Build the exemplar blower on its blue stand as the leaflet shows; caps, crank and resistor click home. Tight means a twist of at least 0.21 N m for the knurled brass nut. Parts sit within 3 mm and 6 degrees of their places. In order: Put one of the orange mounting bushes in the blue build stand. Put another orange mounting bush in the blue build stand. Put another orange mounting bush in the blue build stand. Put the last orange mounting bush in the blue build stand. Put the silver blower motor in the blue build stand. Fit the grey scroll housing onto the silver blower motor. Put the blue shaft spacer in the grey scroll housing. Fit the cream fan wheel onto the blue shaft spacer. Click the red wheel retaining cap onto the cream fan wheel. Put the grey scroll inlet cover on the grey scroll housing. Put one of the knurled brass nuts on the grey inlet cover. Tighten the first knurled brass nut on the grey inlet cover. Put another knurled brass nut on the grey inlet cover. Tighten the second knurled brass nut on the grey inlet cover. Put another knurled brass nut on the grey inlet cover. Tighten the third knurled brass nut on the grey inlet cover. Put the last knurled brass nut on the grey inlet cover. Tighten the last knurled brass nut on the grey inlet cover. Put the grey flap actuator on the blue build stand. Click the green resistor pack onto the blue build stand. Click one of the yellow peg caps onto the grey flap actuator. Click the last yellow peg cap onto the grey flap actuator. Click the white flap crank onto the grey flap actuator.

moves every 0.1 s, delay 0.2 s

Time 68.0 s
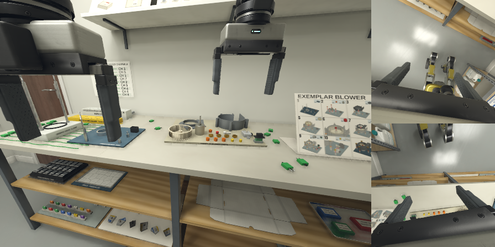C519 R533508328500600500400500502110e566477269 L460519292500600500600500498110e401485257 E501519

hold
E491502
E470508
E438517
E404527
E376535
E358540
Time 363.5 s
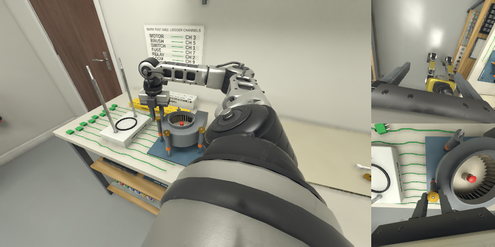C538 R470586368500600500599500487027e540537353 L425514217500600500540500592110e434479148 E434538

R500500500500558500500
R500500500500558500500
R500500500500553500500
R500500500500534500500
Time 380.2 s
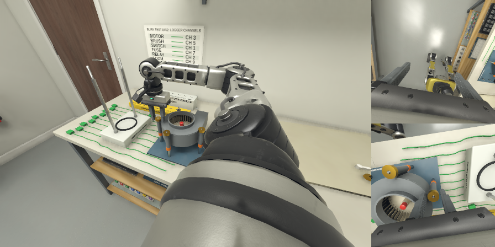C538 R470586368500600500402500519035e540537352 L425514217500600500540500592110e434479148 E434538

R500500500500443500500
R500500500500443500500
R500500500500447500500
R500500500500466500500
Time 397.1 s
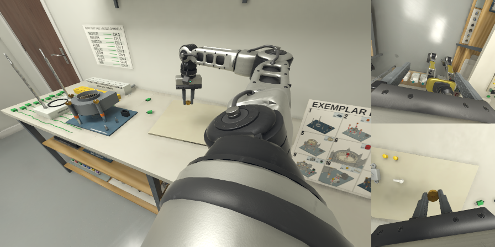C538 R503579393500600500401500489025e558525345 L425514217500600500540500592110e434479148 E434538

B541500501
B547500501
B552500500
B557500500
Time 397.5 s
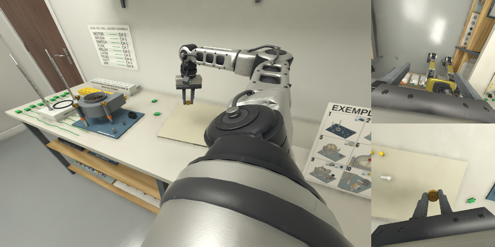C538 R503579393500600500401500489025e557525345 L425514217500600500540500592110e433479148 E434538

B562500500
B566500501
B569500501
B571500501
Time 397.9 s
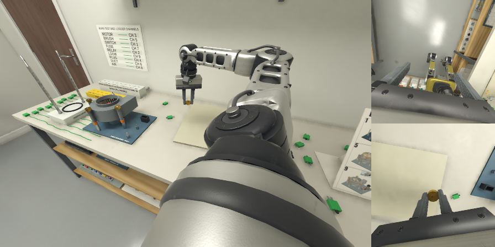C538 R503579393500600500401500489025e561525344 L425514217500600500540500592110e437479147 E434538

B572500500
B573500500
B574500500
B574500501
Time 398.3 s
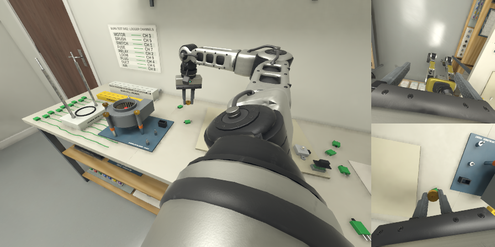C538 R503579393500600500401500489025e561525343 L425514217500600500540500592110e437479147 E434538

B572500501
B570500501
R501499500 B568500500
B565500500
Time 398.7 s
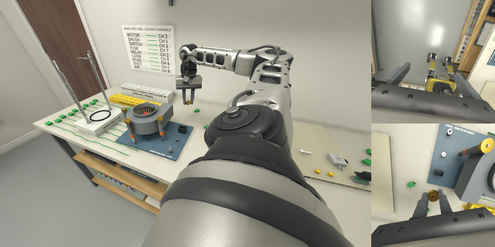C538 R503579393500600500401500489025e558525345 L425514217500600500540500592110e434479148 E434538

B561500500
B556500501
B551500501
B546500500
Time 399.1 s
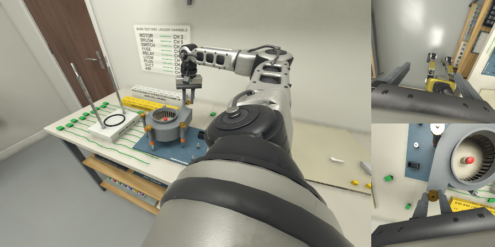C538 R504579393500600500401500489025e561525344 L425514217500600500540500592110e436479147 E434538

B540500500
B533500500
B526500500
B520500500
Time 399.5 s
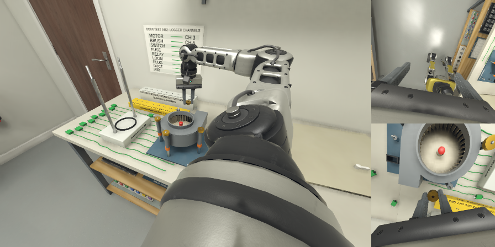C538 R504579393500600500401500489025e558525345 L425514217500600500540500592110e434479148 E434538

B513500500
hold
hold
hold
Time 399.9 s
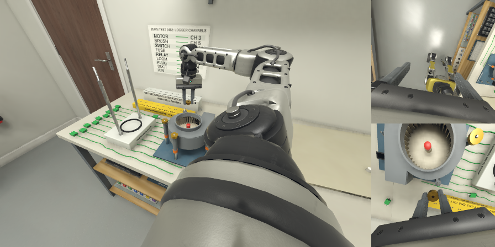C538 R504579393500600500401500489025e558525345 L425515217500600500540500592110e434479148 E434538

hold
hold
hold
hold
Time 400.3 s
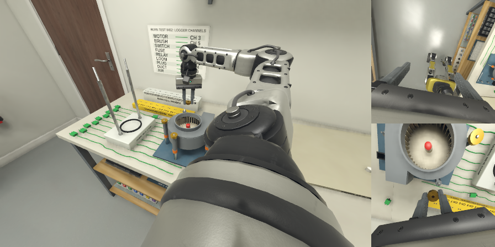C538 R503579393500600500401500489025e558525345 L425514217500600500540500592110e434479148 E434538

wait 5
R496502496
R492504492
R490505491
R491505492500499500500
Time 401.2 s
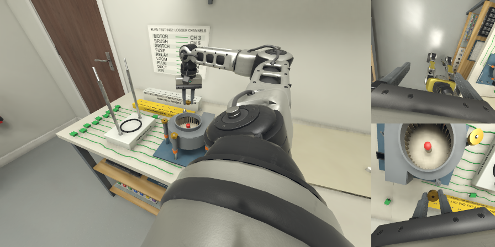C538 R503579392500600500401500489025e558525345 L425514217500600500540500592110e433479148 E434538

R494505494
R497505498
R499505500
R500506500
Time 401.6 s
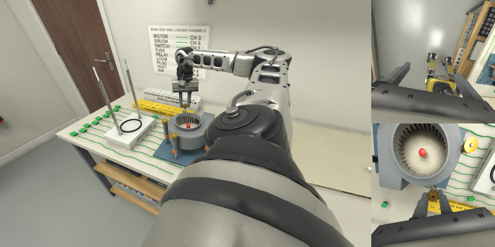C538 R499581389500600500401500488025e557525345 L425514217500600500540500592110e434479148 E434538

R501509500
R500512500
R500508500
hold
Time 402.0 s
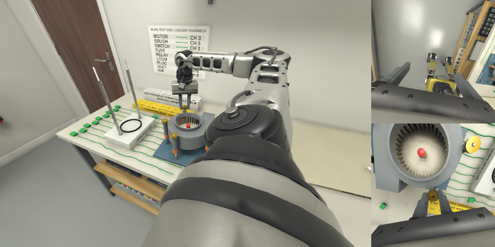C538 R499583389500600500401500488025e557525346 L425514217500600500540500592110e433479148 E434538

hold
R500503500500508500500
R500503500500518499500
R500503500500534500500
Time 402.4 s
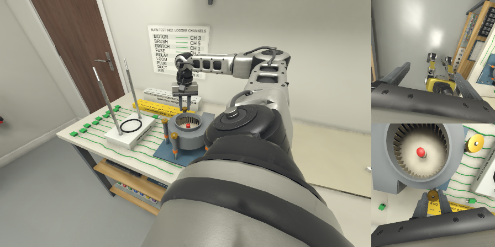C538 R499585389500600500401500488025e557525346 L425515217500600500540500592110e434479149 E434538

R501503500500549500500
R501503500500556500500
R501503500500558500500
R500503500499558500500
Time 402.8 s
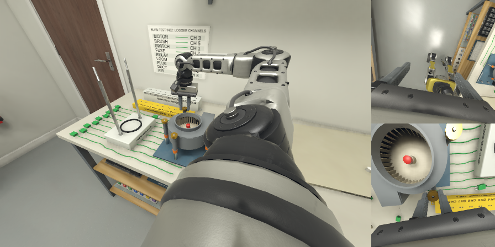C538 R499585389500600500403500524025e557525346 L425514217500600500540500592110e433479149 E434538

R500503500499558500500
R500503500500558500500e501503500
R500503499500558500500
R500503499499558500500
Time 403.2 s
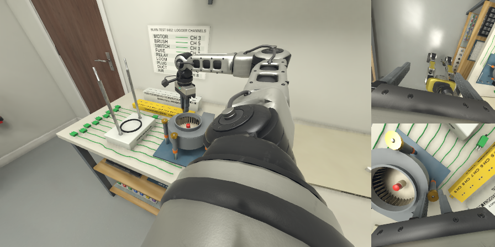C538 R499585389500600500452500588025e557524346 L425514217500600500540500592110e433479149 E434538

R500503499499558500500
R500503499500558500500
R500503499499558500500
R500503499499558500500
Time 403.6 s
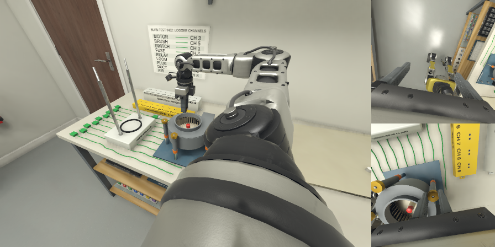C538 R499585389500600500533500594025e557525346 L425515217500600500540500592110e433479148 E434538

R500503499500558500500
R500503499499558500500
R500503499499558500500e499503501
R499503500499558500500
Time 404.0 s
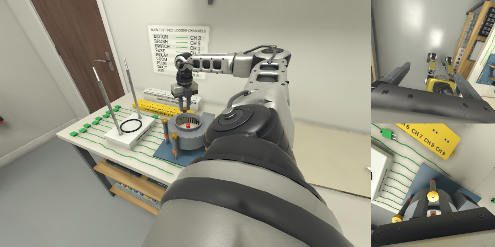C538 R499585389500600501596500529025e557524346 L425515217500600500540500592110e433479148 E434538

R499503500499558500500
R499503500500558500500
R500503500500558500500
R500503500500558500500
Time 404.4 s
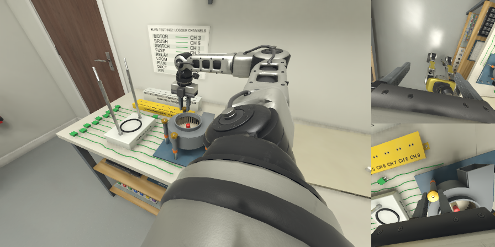C538 R499585389500600500586500448025e556524346 L425514217500600500540500592110e433479149 E434538

R500503500500558500500
R500503500500558500500
R500503500500555500500e501503500
R500503500500535500500
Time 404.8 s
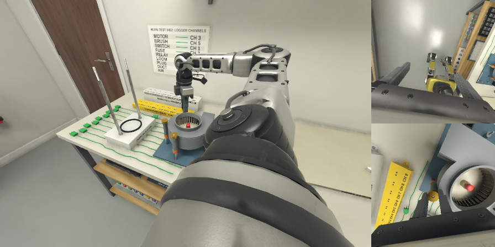C538 R499585389500600500519500402025e556524346 L425514217500600500540500592110e434479149 E434538

R500503500500514500500
hold
hold
R500503500500481500510
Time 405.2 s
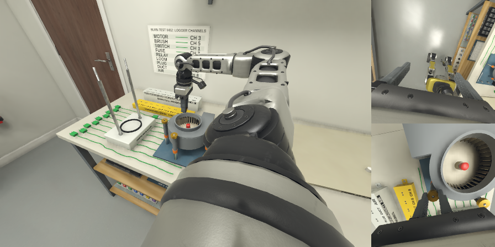C538 R499585389500600500467500405025e556525346 L425514217500600500540500592110e433479149 E434538

R500503500500461500500
R499503500500449500500
R499500500500445500500
R500499500500443500500
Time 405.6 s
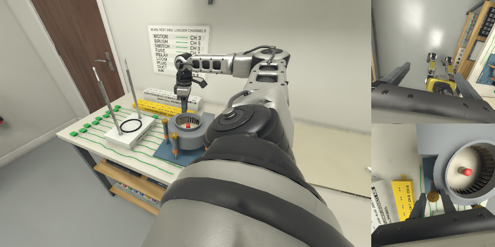C538 R499586389500600500485500401035e556525346 L425514217500600500540500592110e433479148 E434538

R501499500500443500500
R501500500500443501500
R500500500500443500500
R500500500500443500500
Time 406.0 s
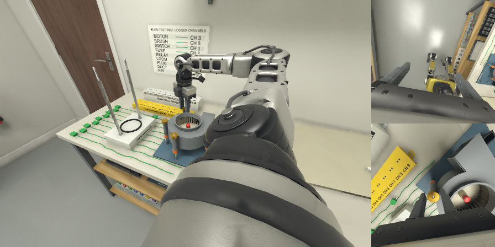C538 R499586389500600500568500427035e556524346 L425514217500600500540500592110e434479148 E434538

R500500500500443500500e501503500
R500500500500443500500
R500500500500442500500
R500500500500442500500
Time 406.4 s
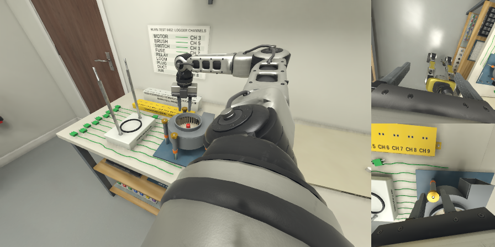C538 R499586389500600500600500491035e557524346 L425514217500600500540500592110e434479148 E434538

R500500500500443500500
R500500500500443500500
R500500500500442500500
R500500500500442500500
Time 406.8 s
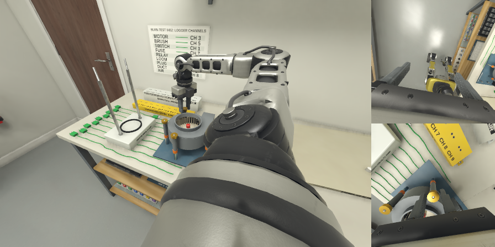C538 R499586389500600500566500575035e556525346 L425515217500600500540500592110e433479148 E434538

R500500500500443500500e501504500
R500500500500443500500
R500500500499443500500
R500500500499443500500
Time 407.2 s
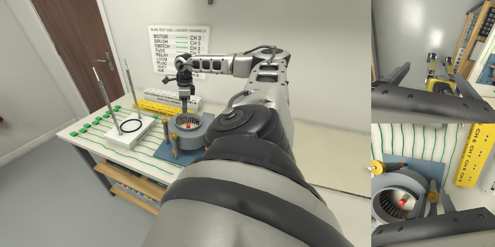C538 R499586389500600500488500599035e557525346 L425515217500600500540500592110e433479148 E434538

R500500500500442500500
R500501500500442500500
R500500500500443500500
R500500500500443500500
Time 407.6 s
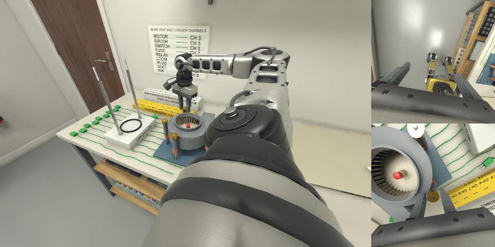C538 R499586389500600500418500558035e557525346 L425514217500600500540500592110e434479148 E434538

R500500500500443500500
R500500500500443500500
R500500500500446500500
R500500500500465500500
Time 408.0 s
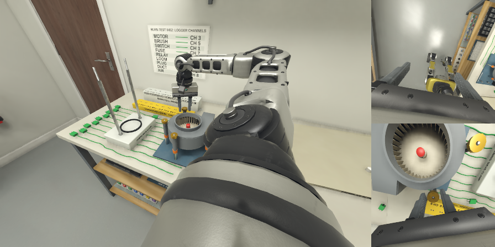C538 R499586389500600500402500478035e557525346 L425514217500600500540500592110e433479148 E434538

hold
hold
hold
R500500500500519500465e501504500
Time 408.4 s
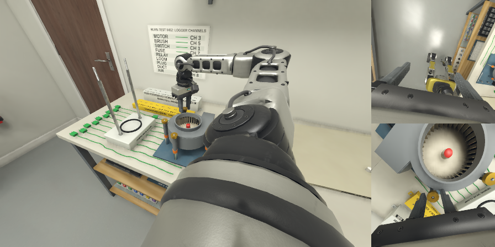C538 R499586389500600500426500433035e557524346 L425514217500600500540500592110e433479148 E434538

R500500500500538500500
R500500500500549500500
R500500500500554500500
R500500500500557500500
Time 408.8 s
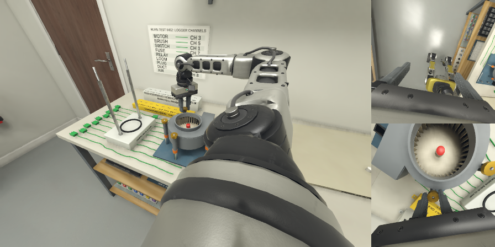C538 R499586389500600500415500447026e557525346 L425514217500600500540500592110e434479148 E434538

R500500500500558500500
R500500500500558500500
R500500500500557500500
R500500500500557500500
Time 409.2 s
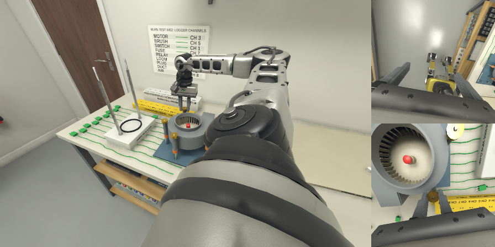C538 R499586389500600500403500523025e557525346 L425514217500600500540500592110e433479148 E434538

R500500500500558500500e501503500
R500500500500558500500
R500500500500557500500
R500500500500557500500
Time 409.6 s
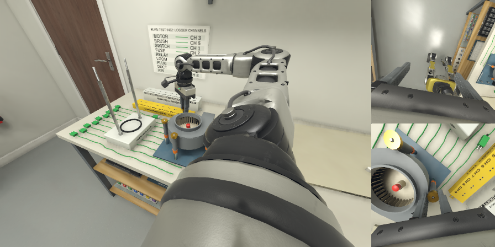C538 R499586389500600500462500592025e557525346 L425514217500600500540500592110e434479148 E434538

R500500500500558500500
R500500500500558500500
R500500500500557500500
R500500500500557500500
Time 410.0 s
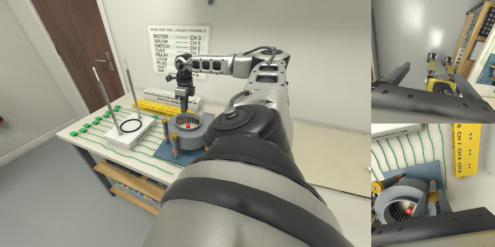C538 R499586389500600500543500590025e556525346 L425515217500600500540500592110e434479148 E434538

R500500500500558500500
R500500500500558500500
R500500500500557500500e501503500
R500499500500557500500
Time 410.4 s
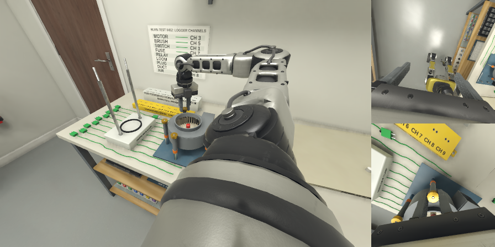C538 R499586389500600500596500528025e556524346 L425515217500600500540500592110e433479148 E434538

R500499500500557500500
R500499500500558500500
R500499500500558500500
R500499500500557500500
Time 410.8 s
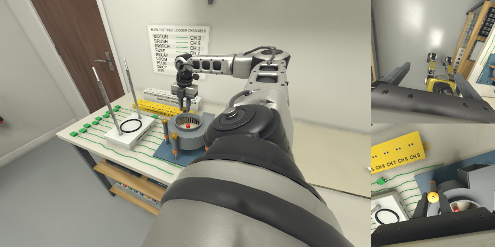C538 R499586389500600500586500448025e557525345 L425515217500600500540500592110e433479148 E434538

R500499500500557500500
R500499500500558500500
R500499500500554500500
R500499500500534500500
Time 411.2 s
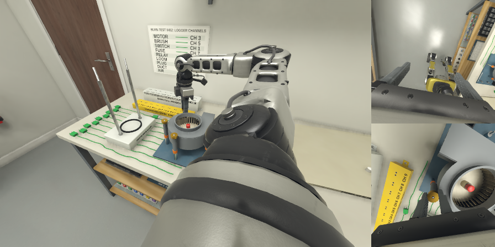C538 R499586389500600500529500404025e557524345 L425515217500600500540500592110e433479148 E434538

R500499500500513500500
hold
hold
hold
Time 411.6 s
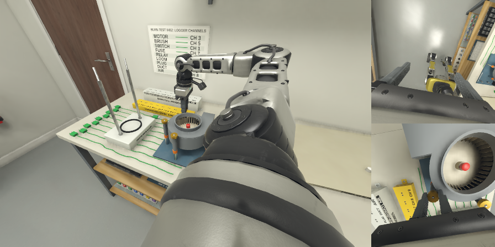C538 R499586389500600500468500405025e556524345 L425515217500600500540500592110e433479148 E434538

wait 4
R500498500500482500510e501505500
R500498500500462500500
R500499499500450500500
R501501499500446499500
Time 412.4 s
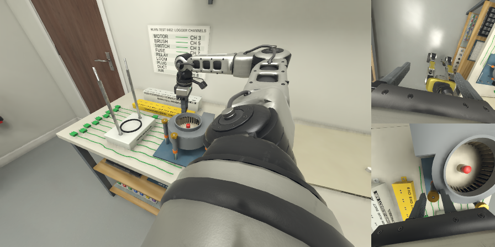C538 R499586389500600500485500401035e557524345 L425514217500600500540500592110e433479148 E434538

R500501500500443500500
R500500500500442500500
R500500500500443500500
R500500500500443500500
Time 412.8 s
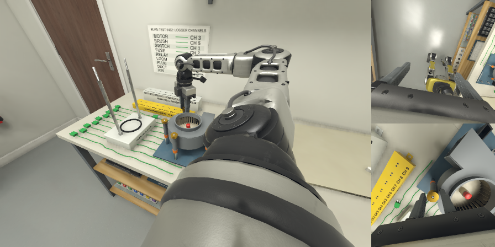C538 R499586389500600500560500420035e557524345 L425514217500600500540500592110e434479148 E434538

R500500500500443500500
R500500500500442500500
R500500500500442500500
R500500500500443500500
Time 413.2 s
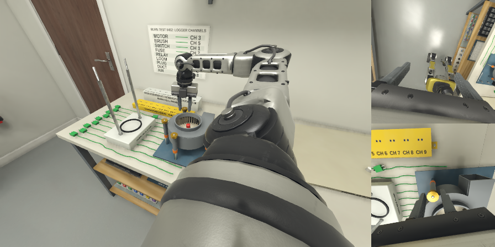C538 R499586389500600500598500480035e557524345 L425514217500600500540500592110e434479148 E434538

R500500500500443500500e501504500
R500500500500443500500
R500500500500442500500
R500500500500442500500
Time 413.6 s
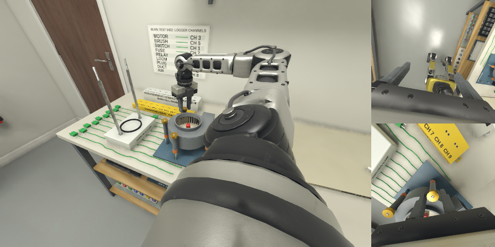C538 R499586389500600500574500568035e557524345 L425514217500600500540500592110e434479148 E434538

R500500500500443500500
R500500500500443500500
R500500500500443500500
R500500500500443500500
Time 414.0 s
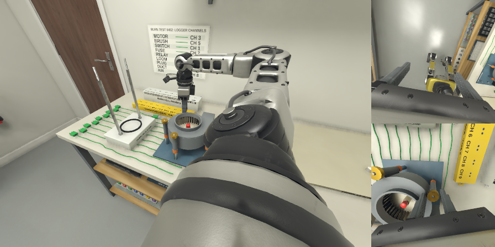C538 R499586389500600500499500600035e557525345 L425514217500600500540500592110e434479148 E434538

R500500500500442500500
R500500500500442500500
R500500500500443500500e501503500
R500500500499443500500
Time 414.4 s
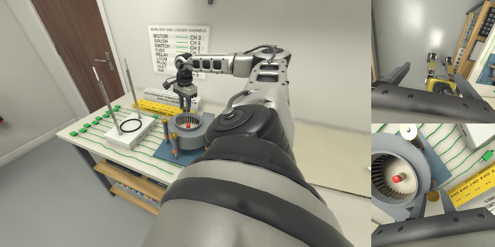C538 R499586388500600500425500566035e557524345 L425514217500600500540500592110e434479148 E434538

R500500500499443500500
R500500500500443500500
R500500500500442500500
R500500500500446500500
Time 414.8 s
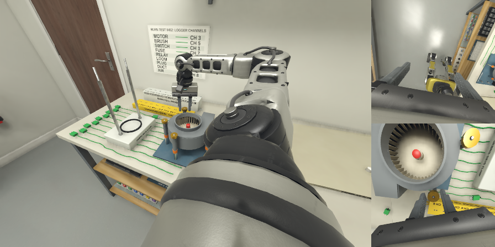C538 R499586389500600500401500489035e557525346 L425514217500600500540500592110e434479148 E434538

R500500500500466500500
R500500500500487500500
hold
hold
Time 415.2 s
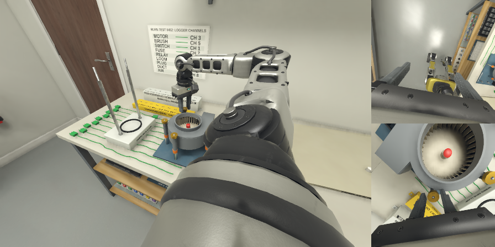C538 R499586388500600500424500434035e557525345 L425514217500600500540500592110e434479148 E434538

hold
hold
hold
R499501500
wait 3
R501500500500518500465
R500500500500538500500
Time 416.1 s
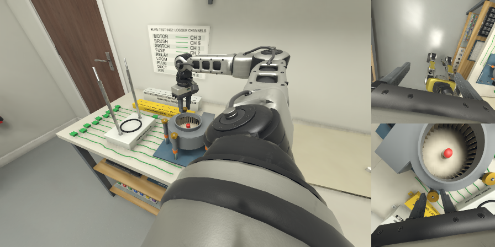C538 R499586388500600500426500433035e556525346 L425514217500600500540500592110e434479148 E434538

R500500500500550500500e501503500
R500500500500554500500
R500500500500557500500
R500500500500558500500
